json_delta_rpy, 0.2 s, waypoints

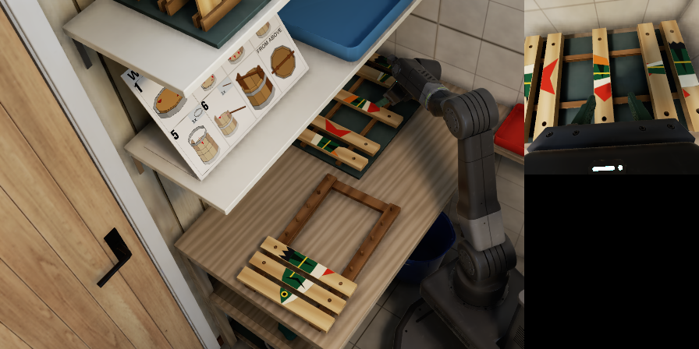R 667 -118 94, 56 19 -81, 33 -94 0, 58. Base. Camera -420 772 1604, 56 -21 -80, -52 -84 -14

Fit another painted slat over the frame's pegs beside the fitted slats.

{"arm": {"position": {"x": 37.2, "y": -54.7, "z": -0.4}, "rotation": {"roll": 0.5, "pitch": -1.7, "yaw": 0.0}}}
